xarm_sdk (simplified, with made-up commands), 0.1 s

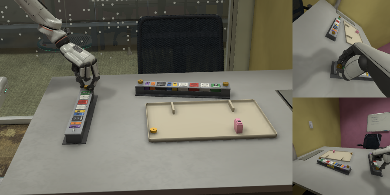R 523 135 66, 0 0 -100, 90 -43 0, 18, tips 22 47 176, 33 87 178, 8 85 177, -14 57 87, -30 57 78. Base. Camera 624 -1525 741, 9 91 -41, 99 -11 -2
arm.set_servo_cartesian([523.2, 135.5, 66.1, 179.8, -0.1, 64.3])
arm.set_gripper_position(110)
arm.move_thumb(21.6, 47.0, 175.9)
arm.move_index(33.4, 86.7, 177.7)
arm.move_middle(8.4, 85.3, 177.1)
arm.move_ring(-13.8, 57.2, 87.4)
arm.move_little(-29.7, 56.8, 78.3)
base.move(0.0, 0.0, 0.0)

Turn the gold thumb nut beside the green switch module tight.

arm.set_servo_cartesian([523.3, 135.5, 66.9, 179.8, -0.2, 64.2])
arm.set_gripper_position(17)
arm.move_thumb(21.9, 54.1, 174.1)
arm.move_index(32.3, 82.1, 176.3)
arm.move_middle(8.1, 81.7, 175.6)
arm.move_ring(-13.8, 58.2, 83.5)
arm.move_little(-29.7, 57.7, 75.4)
base.move(0.1, 0.0, 0.0)
